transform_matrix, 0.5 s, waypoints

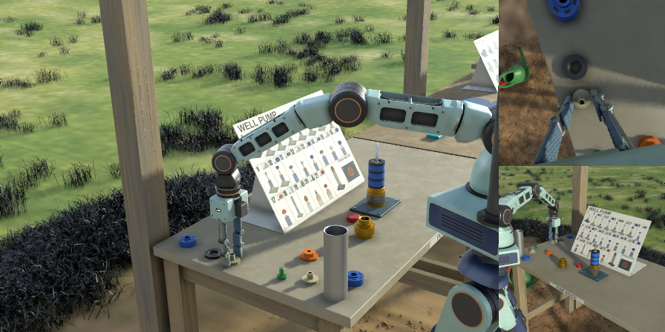R 492 490 825, 0 1 -100, 40 -92 -1, 41. Base. Camera -872 1195 1656, 81 -46 -35, -51 -86 -4
matrix: 0.916 0.401 0.000 0.492 0.401 -0.916 0.010 0.490 0.004 -0.009 -1.000 0.825; gripper: 0.041
base: 0.000 0.000 0.000

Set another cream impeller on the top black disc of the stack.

matrix: 0.923 0.385 0.003 0.505 0.385 -0.923 0.015 0.347 0.009 -0.012 -1.000 0.936; gripper: 0.032
